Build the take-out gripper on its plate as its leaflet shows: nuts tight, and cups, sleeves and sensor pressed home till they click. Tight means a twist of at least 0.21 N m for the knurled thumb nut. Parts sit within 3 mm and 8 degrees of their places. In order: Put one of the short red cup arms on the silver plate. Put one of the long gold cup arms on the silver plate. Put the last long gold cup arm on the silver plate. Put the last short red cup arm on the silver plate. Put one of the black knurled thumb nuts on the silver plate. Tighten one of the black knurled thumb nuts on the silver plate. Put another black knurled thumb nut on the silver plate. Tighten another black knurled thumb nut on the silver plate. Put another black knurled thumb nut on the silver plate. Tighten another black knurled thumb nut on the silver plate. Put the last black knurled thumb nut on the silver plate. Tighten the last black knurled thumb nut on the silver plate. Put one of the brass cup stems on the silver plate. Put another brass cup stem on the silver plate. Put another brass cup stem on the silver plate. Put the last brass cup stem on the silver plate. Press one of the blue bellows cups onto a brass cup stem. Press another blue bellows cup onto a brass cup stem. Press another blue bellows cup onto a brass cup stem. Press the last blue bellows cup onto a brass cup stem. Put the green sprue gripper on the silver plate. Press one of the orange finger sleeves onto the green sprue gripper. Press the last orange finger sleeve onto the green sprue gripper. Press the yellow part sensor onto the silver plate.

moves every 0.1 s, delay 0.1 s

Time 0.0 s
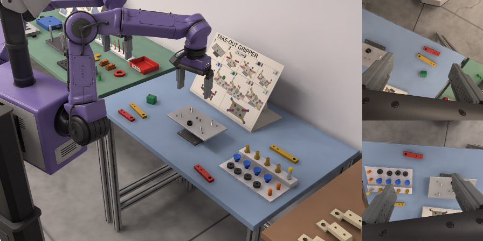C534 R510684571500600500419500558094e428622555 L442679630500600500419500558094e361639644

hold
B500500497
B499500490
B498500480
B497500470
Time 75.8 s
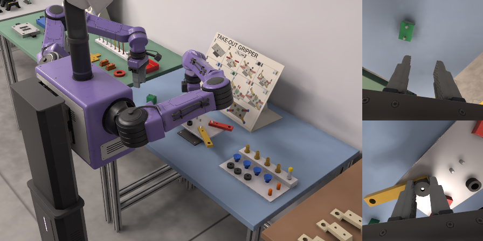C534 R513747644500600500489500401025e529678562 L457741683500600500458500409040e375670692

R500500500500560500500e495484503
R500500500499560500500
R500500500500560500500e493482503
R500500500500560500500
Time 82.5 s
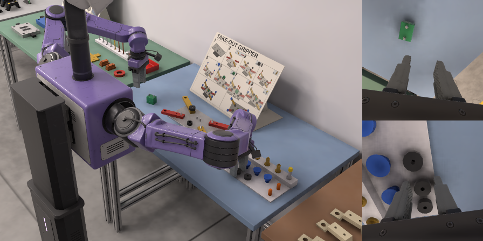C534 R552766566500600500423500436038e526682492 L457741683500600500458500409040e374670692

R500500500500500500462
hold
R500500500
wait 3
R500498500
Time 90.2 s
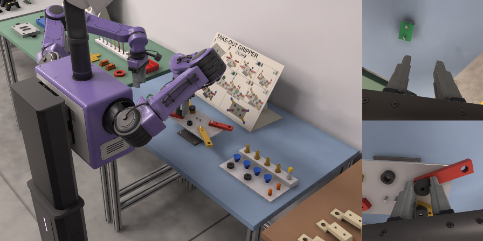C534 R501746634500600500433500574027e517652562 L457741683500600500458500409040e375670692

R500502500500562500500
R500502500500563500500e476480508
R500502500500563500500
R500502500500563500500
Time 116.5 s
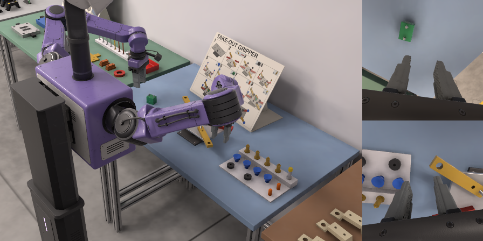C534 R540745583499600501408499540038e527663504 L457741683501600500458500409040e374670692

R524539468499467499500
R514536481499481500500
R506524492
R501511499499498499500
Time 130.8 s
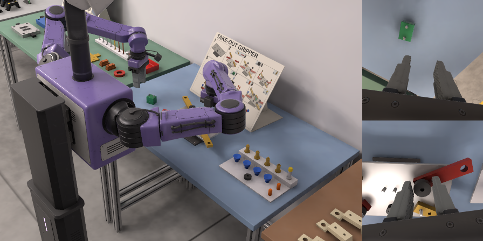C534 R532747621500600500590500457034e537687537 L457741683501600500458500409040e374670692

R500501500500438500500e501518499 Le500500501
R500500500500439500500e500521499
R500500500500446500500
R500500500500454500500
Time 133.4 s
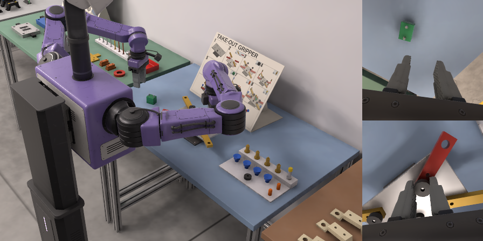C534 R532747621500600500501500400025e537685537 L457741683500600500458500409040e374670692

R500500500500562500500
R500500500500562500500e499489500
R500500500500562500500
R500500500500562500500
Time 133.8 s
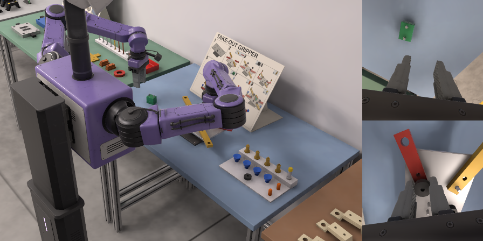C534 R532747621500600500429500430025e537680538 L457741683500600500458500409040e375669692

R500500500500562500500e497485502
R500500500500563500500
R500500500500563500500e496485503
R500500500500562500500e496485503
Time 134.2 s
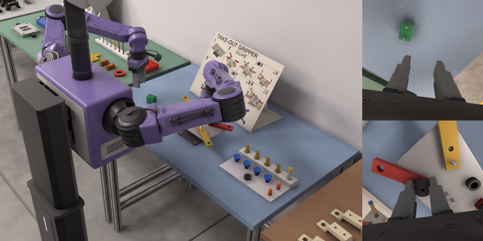C534 R532747621500600500400500504025e535674539 L457741683500600500458500409040e375669692

R500500500500562500500
R500500500500562500500e495484504
R500500500500563500500
R500500500499562500500e493483505
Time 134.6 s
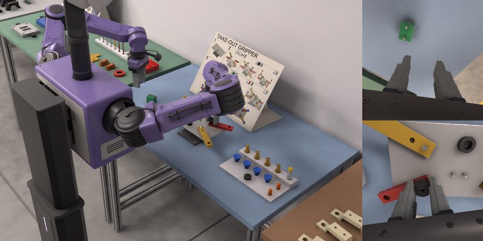C534 R532747621500600500434500575025e533668540 L457741683500600500458500409040e375669692

R500500500500562500500
R500500500500562500500e492483506
R500500500500563500500
R500500500500563500500e490482508
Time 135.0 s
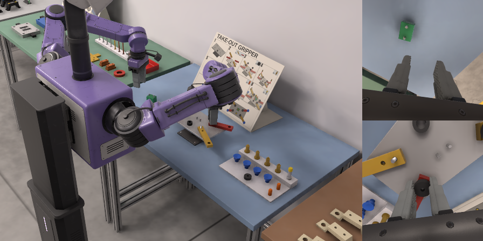C534 R532747621500600500508500600025e530661543 L457741683500600500458500409040e375669692

R500500500500562500500
R500500500500562500500
R499500500500562500500e475469519
R499500500500559500500e465463526
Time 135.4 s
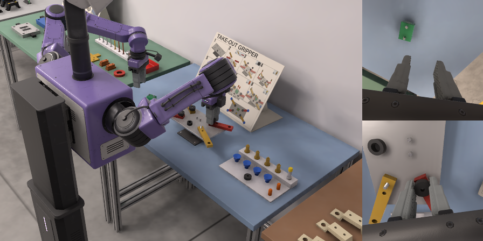C534 R532747621500600500578500563025e524652547 L457741683500600500458500409040e375669692

R500500500500540500500
Re483486512
R500499499499504500500
hold
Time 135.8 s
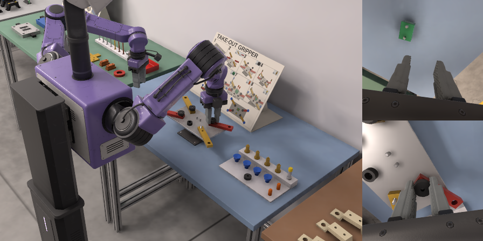C534 R532747621500600501595500532025e517645553 L457741683500600500458500409040e375669692

hold
R500499500500489500510e498499502
R500499500500475500509e496497503
R500500500500459500500
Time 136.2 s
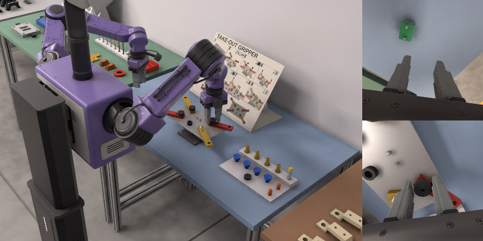C534 R532747621500600500590500544034e516644553 L457741683500600500458500409040e375669692

R500500500500447500500
R500501500500440500500
R501500499500438500500e519517486
R500500499500437500500
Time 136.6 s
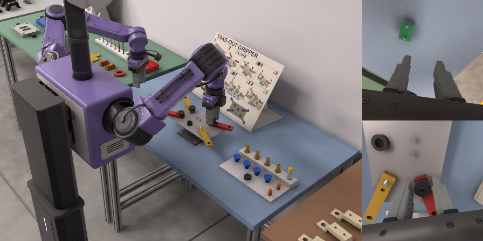C534 R532747621500600500538500593034e521648550 L457741683500600500458500409040e375669692

R500500500500438500500e519521487
R500500500500438500500
R500500500500438500500e516522489
R500500500500438500500
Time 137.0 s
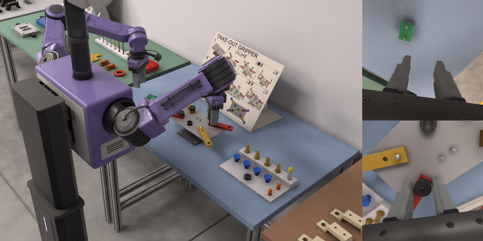C534 R532747621500600500459500591034e527656545 L457741683501600500458500409040e375669692

R500500500500438500500e512520491
R500500500500438500500
R500500500500438500500e510520492
R500500500500437500500
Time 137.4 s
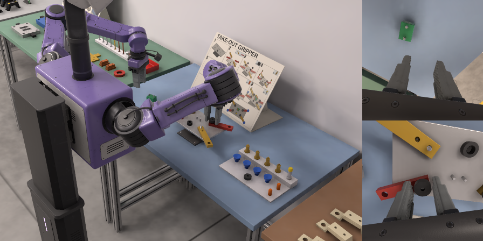C534 R532747621500600500406500533034e531663542 L457741683501600500458500409040e375669692

R500500500500437500500e509520493
R500500500500438500500
R500501500500438500500
R500501500500438500500e505516495
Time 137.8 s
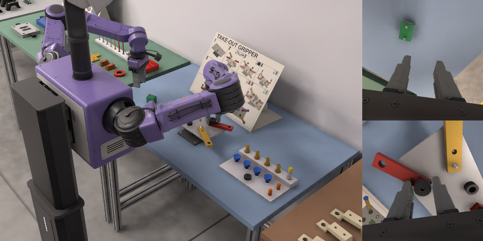C534 R532747621500600500411499454034e534670540 L457741683500600500458500409040e375669692

R500500500501437500500
R500500499501438500500e505519495
R500500499500438500500
R500500499500438500500e504518497
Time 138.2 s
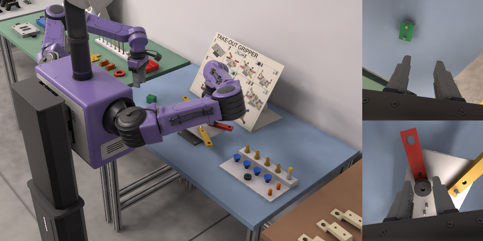C534 R532747621500600500472500404034e536676538 L457741683500600500458500409040e375669692

R500500500500437500500
R500500500500438500500
R500500500500438500500e502514499
R500500500501438500500
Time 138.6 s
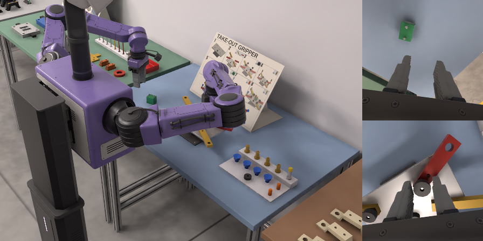C534 R532747621500600499550500413034e537682538 L457741683500600500458500409040e375669692

R500500500501437500500e502518498
R500500500500437500500
R500500500500438500500
R500500500500438500500e501518500
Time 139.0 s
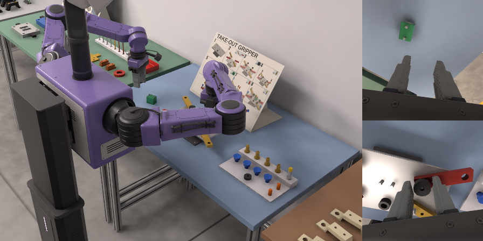C534 R532747621500600500597500477034e537687537 L457741683500600500458500409040e375669692

R500500500500441500500
R500501500500460500500
R500500500
R500500500500496500500
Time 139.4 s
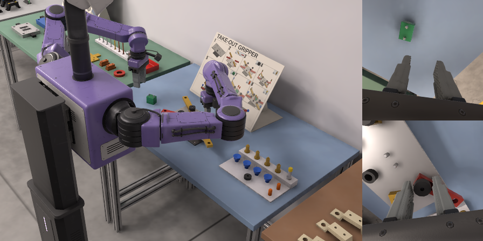C534 R532747621500600500595500531034e537692537 L457741683500600500458500409040e375669692

hold
hold
R500500500500511500466e500501498
R500500500500524500500
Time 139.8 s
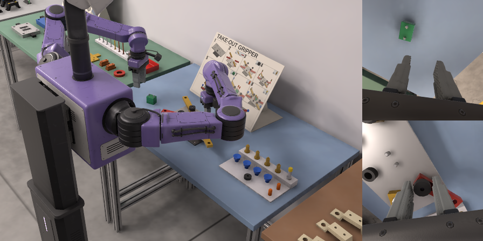C534 R532747621500600500596500528026e537692537 L457741683500600500458500409040e375669692

R500500500500541500500
R500500500500553500500e500490500
R500500500500561500500
R500500500500562500500
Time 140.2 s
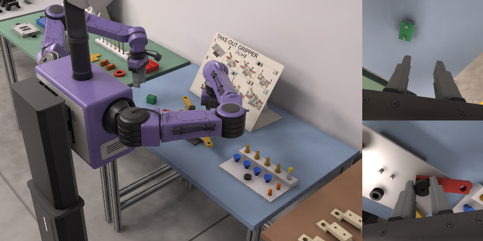C534 R532747621500600500594500467025e537688537 L457741683500600500458500409040e375669692

R500500500500562500500e499486502
R500500499500562500500
R500500499500563500500e499488500
R500500499500563500500
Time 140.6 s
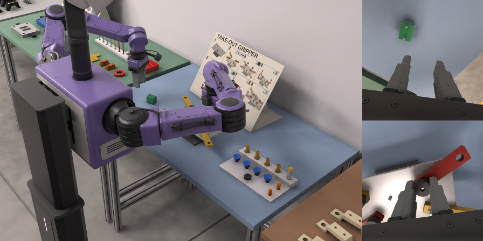C534 R532747621500600500541500409025e537683537 L457741683500600500458500409040e375669692

R500500500499563500500
R500500500499562500500e497484503
R500500500499562500500
R500500500499562500500e497487503
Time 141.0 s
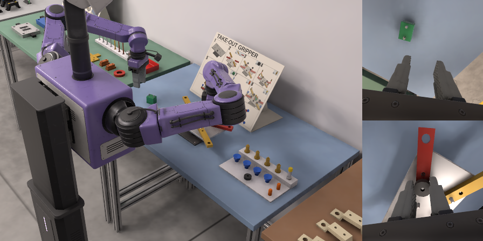C534 R532747621500600500463500407025e536677538 L457741683500600500458500409040e375669692

R500500500500563500500
R500500500500563500500
R500500500500563500500e495484504
R500500500500562501500
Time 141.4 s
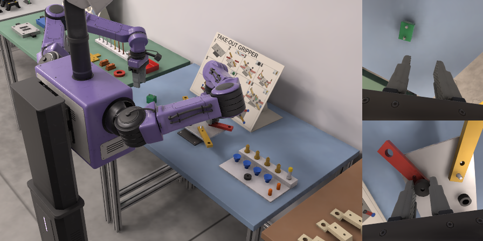C534 R532747621500600500407500464025e534671540 L457741683500600500458500409040e375669692

R500500500500562501500e495486503
R500500500500562501500
R500500500500563500500e493483506
R500500500500563500500
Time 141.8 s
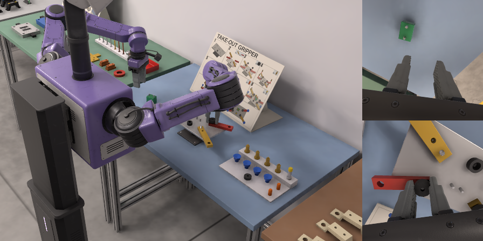C534 R532747621500600500409500542025e532664542 L457741683500600500458500409040e375669692

R500500500500562500500
R500500500500562500500e489481507
R500500500500562500500
R500500500500563500500e488482508
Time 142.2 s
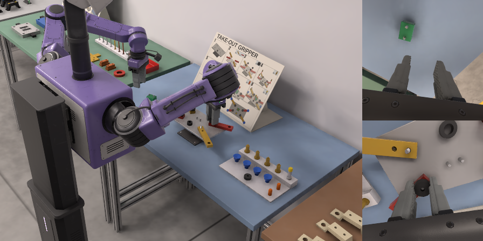C534 R532747621500600500468500595025e528657545 L457741683500600500458500409040e375669692

R500500500500563500500
R500500500500562500500e485481511
R500500500500562500500
R500500500500562500500e482482513
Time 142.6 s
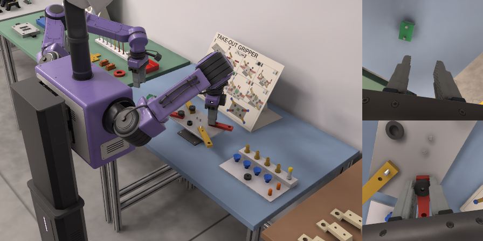C534 R532747621500600500547500588025e522650549 L457741683500600500458500409040e375669692

R500500500500562500500e475479518
R500500499499559500500e466475525
R500500500499540500500
R500500500499519499500
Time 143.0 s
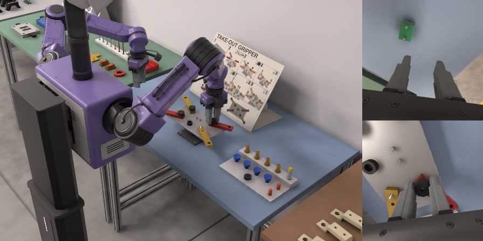C534 R532747621500600500594500535025e512642556 L457741683500600500458500409040e375669692

hold
hold
hold
R500500500500488499510e496498502
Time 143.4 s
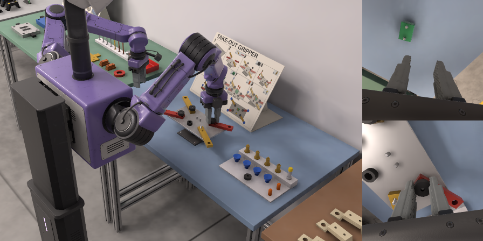C534 R532747621500600500595500531025e512642557 L457741683500600500458500409040e375669692

R500500500500475500509
R500500500500458500500
R500500500500447500500
R501500499500440500500
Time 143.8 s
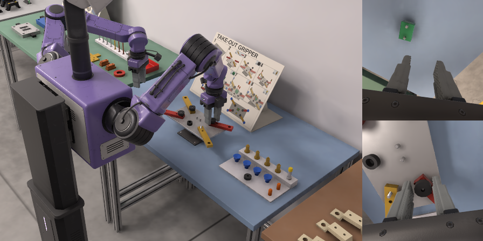C534 R532747621500600500571500571034e514643555 L457741683501600500458500409040e375669692

R500500499500438500500e521516484
R500500500501438500500
R500500500501438500500e521519484
R500500500500438500500
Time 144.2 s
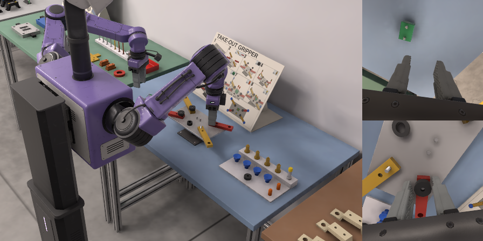C534 R532747621500600500498500600034e522649549 L457741683501600500458500409040e375669692

R500500500500438500500e518521488
R500500500500438500500
R500500500500438500500e515521489
R500500500500438500500
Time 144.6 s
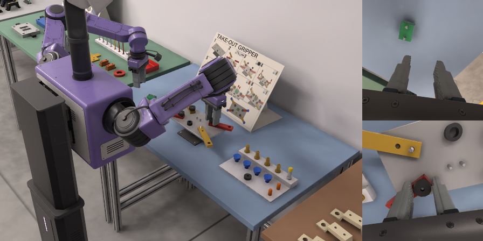C534 R532747621500600500426500567034e528657545 L457741683500600500458500409040e375669692

R500500500500438500500e512520491
R500500500500437500500
R500500499500437500500e510520492
R500500499500438500500
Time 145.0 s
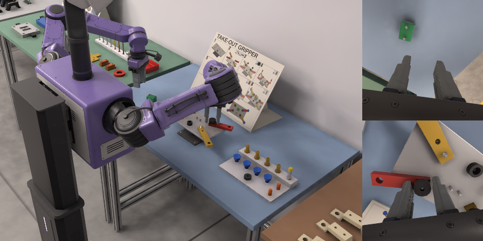C534 R532747621499600500400499493034e532664542 L457741683500600500458500409040e375669692

R500501500500438500500e508519494
R500501500500438500500
R500500500500438500500e507520494
R500500500501438500500
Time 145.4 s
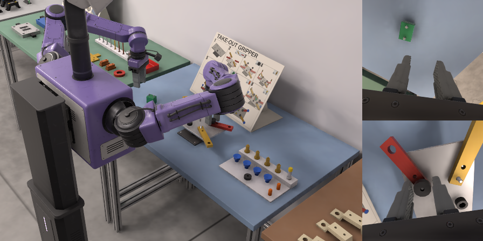C534 R532747621500600500436499423034e534671540 L457741683501600500458500409040e375669692

R500500500501438500500
R500500500500437500500e504515497
R500500500500437499500
R500500500500438500500
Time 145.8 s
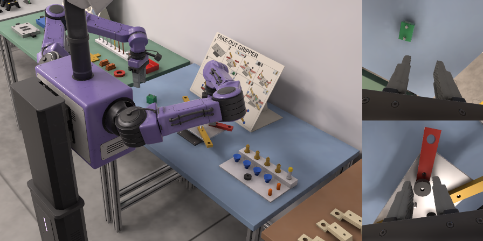C534 R532747621500600500512500401034e536677539 L457741683501600500458500409040e375669692

R500500500500438500500e503517497
R500500499500438500500
R500501499500438500500
R500500500500438500500e502516497
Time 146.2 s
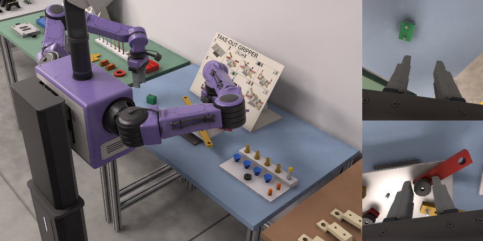C534 R532747621500600500580500440034e537682538 L457741683500600500458500409040e375669692

R500500500500437500500
R500500500500437500500e501518499
R500500500500441500500
R500500500500460500500e501513498
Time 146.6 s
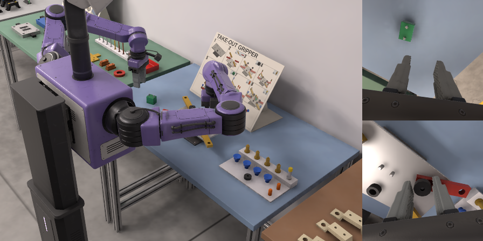C534 R532747621500600500599500516034e537689537 L457741683500600500458500409040e374670692

hold
hold
hold
hold
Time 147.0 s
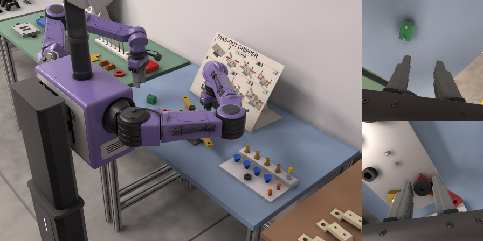C534 R532747621500600500595500532034e537690537 L457741683500600500458500409040e375669692

R500500500500511500466
R500500500500523500500
R500500500500539500500e500493499
R500500500500551500500
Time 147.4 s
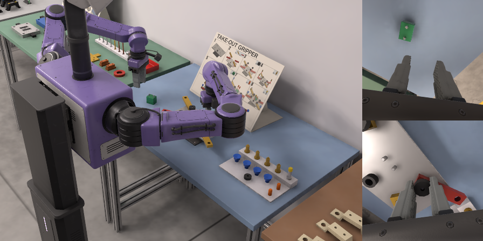C534 R532747621500600500600500506026e537688537 L457741683500600500458500409040e375669692

R500500500500558500500
R500500500500560500500e499487501
R500500500500560500500
R500500500500560500500
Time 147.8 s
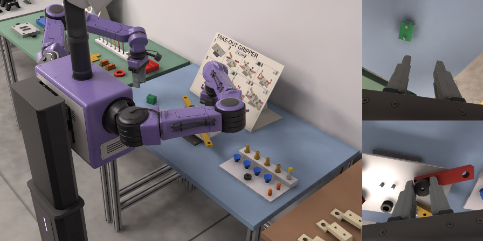C534 R532747621500600500577500436026e537684538 L457741683500600500458500409040e375669692

R500500500500560500500e498485501
R500500500500560500500
R500500500500560500500e498488501
R500500500500560500500
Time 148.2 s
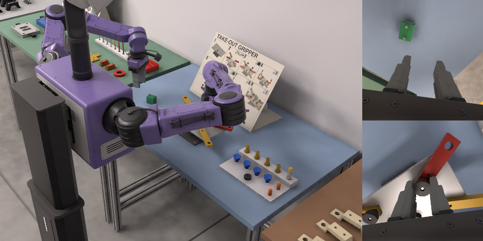C534 R532747621500600500510500400026e536678538 L457741683500600500458500409040e375669692

R500500500500560500500
R500500500500559500500e496485503
R500500500500559500500
R500500500500560500500e496487503
